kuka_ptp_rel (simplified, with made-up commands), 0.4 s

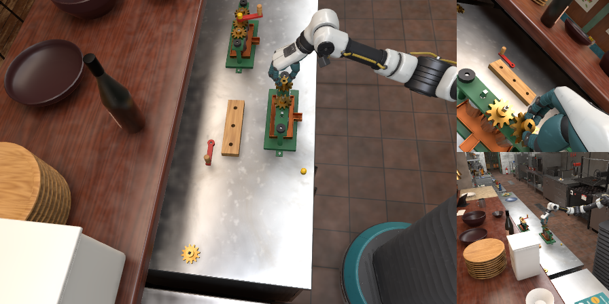R joints 33 50 75 54 -76 -14, 526 -562 161, 1 1 -100, 100 4 1, 15, tips 14 30 124, 24 61 126, 6 60 125, -10 43 56, -22 42 51. Torso joints 410. Base. Camera 641 140 1078, 8 -45 -89, -99 4 -11

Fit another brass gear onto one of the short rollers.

PTP_REL {A1 -0.38, A2 -0.07, A3 -0.82, A4 0.84, A5 0.89, A6 -0.44}
GRIP(0.4)
SET_thumb({thumb_x 1.6, thumb_y 0.5, thumb_z -0.1})
SET_index({index_x -0.7, index_y -1.4, index_z -0.1})
SET_middle({middle_x -0.3, middle_y 0.5, middle_z 1.0})
